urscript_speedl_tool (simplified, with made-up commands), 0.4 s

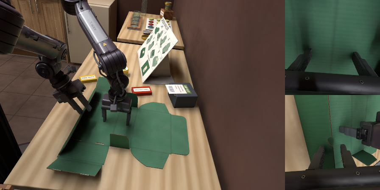R -178 536 584, 54 84 -6, 83 -55 -9, 34. L -49 593 593, 0 100 0, -99 0 12, 89. Base. Camera 608, 6 60 80, 99 -11 0

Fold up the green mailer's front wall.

right: speedl(in_tool([-0.086, -0.088, -0.174, 0.78, 0.00, 0.00]), a=5)
right: rq_move(206)
left: speedl(in_tool([-0.001, 0.000, 0.000, 0.00, 0.00, 0.00]), a=5)
left: rq_move(47)
set_base([0.000, 0.000, 0.000])
